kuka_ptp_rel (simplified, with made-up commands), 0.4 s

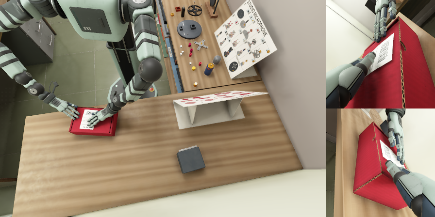R joints 82 59 48 101 -1 -10 -116, 429 -198 841, 9 17 -98, 44 88 20, 26, tips 47 87 62, 23 121 81, 4 132 83, -15 123 81. L joints 90 19 31 99 -18 20 -83, 458 10 844, 13 -18 -98, -54 81 -22, 24, tips 47 -87 63, 22 -120 81, 2 -128 86, -15 -121 83. Torso joints 825. Base. Camera 709 370 1754, -36 -3 -93, -11 99 2

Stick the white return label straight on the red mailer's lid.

R: PTP_REL {A1 0.22, A2 0.25, A3 -0.04, A4 0.32, A5 0.13, A6 0.08, A7 -0.08}
R: GRIP(23.3)
R: SET_index({index_x -0.4, index_y -0.9, index_z 1.2})
R: SET_middle({middle_x 0.0, middle_y -0.7, middle_z 1.1})
L: PTP_REL {A1 -0.01, A2 0.74, A3 0.64, A4 2.20, A5 0.34, A6 1.67, A7 -1.10}
L: GRIP(9.9)
L: SET_middle({middle_x 0.6, middle_y -0.9, middle_z -0.4})
L: SET_ring({ring_x -0.9, ring_y -0.9, ring_z -0.4})
SET_torso({t1 -1.5})
